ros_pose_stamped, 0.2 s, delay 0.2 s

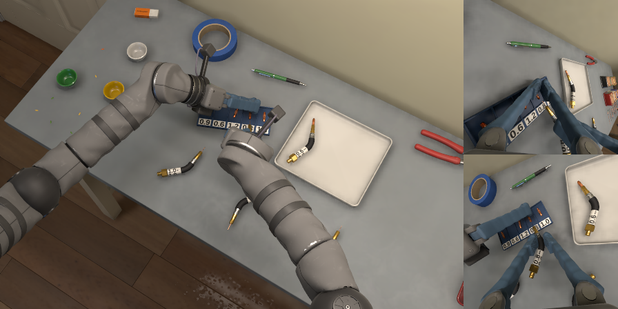R 689 55 43, 48 25 -84, 8 -97 -24, 13. L 772 98 28, 51 -57 -64, -22 -81 55, 0. Camera 233 -225 1177, 32 24 -92, 53 -85 -3
right_pose: {position: {x: 0.6888, y: 0.0545, z: 0.0426}, orientation: {x: -0.959, y: -0.008, z: -0.254, w: 0.129}}
right_gripper: {position: 0.0125}
left_pose: {position: {x: 0.7715, y: 0.0976, z: 0.0278}, orientation: {x: 0.906, y: -0.024, z: 0.289, w: 0.310}}
left_gripper: {position: 0.0000}

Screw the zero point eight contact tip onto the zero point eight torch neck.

right_pose: {position: {x: 0.6898, y: 0.0552, z: 0.0418}, orientation: {x: -0.959, y: -0.008, z: -0.254, w: 0.129}}
right_gripper: {position: 0.0000}
left_pose: {position: {x: 0.7719, y: 0.0976, z: 0.0261}, orientation: {x: 0.906, y: -0.024, z: 0.289, w: 0.309}}
